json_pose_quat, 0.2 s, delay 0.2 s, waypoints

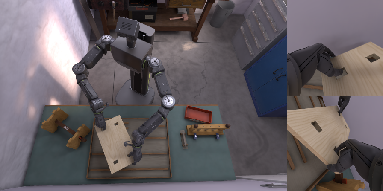R 616 83 172, 21 -14 -97, 58 81 1, 26, tips 13 13 104, 14 65 105, 6 37 53, -9 35 47, -18 35 43. L 710 389 171, 38 -27 -88, -58 -82 0, 26, tips 12 -13 104, 12 -66 105, 5 -38 53, -9 -36 47, -18 -35 43. Base. Camera 742 442 1306, -39 -17 -90, -49 87 5
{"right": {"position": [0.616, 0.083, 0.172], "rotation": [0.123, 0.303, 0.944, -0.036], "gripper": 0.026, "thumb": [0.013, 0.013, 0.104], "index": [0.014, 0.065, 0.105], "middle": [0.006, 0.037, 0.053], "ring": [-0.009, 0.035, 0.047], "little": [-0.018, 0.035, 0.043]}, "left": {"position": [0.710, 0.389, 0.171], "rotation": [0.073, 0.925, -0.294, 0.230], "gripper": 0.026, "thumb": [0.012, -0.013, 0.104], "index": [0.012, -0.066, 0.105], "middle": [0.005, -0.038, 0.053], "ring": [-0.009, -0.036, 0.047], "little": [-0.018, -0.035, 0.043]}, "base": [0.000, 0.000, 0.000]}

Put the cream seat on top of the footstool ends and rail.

{"right": {"position": [0.616, 0.084, 0.218], "rotation": [0.124, 0.305, 0.943, -0.037], "gripper": 0.010, "thumb": [0.014, 0.034, 0.099], "index": [0.015, 0.046, 0.101], "little": [-0.018, 0.034, 0.043]}, "left": {"position": [0.709, 0.389, 0.217], "rotation": [0.073, 0.923, -0.298, 0.231], "gripper": 0.011, "thumb": [0.014, -0.032, 0.100], "index": [0.015, -0.044, 0.100], "middle": [0.005, -0.037, 0.053], "ring": [-0.008, -0.035, 0.047], "little": [-0.018, -0.034, 0.043]}}
